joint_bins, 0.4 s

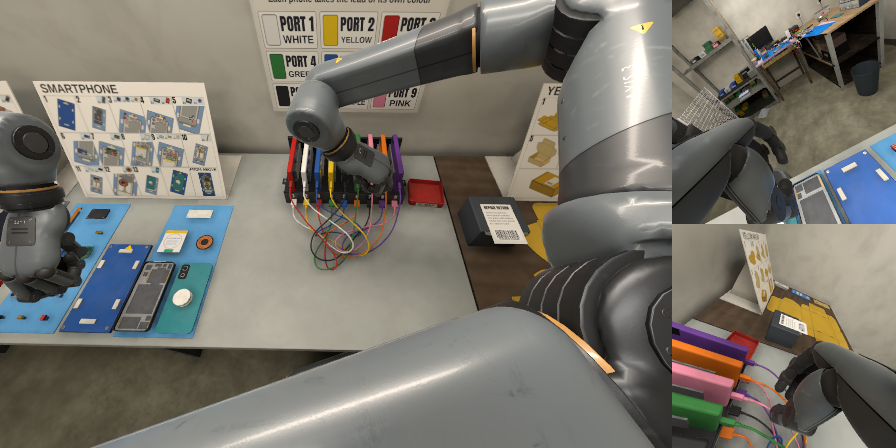R joints 101 58 -106 100 -84 102 3, 469 -210 155, 18 -10 -98, -54 -84 -1, 16, tips 17 31 124, 25 63 124, 6 63 124, -13 40 67. L joints 107 84 -123 98 -67 102 11, 407 360 176, 2 9 -100, 98 -22 0, 8, tips 18 -29 108, 25 -63 109, 6 -44 75, -13 -40 66. Torso joints 637. Base. Head -17 56. Camera 118 -21 579, 53 -17 -83, -30 -95 0

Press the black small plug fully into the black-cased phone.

122 94 129 96 111 119 101 41 128 128 128 128 128 128 128 128 128 128 128 128 128 128 128 128 128 128 128 21 128 128 128 128 128 128 128 128 128 128 128 128 128 128 128 128 128 128
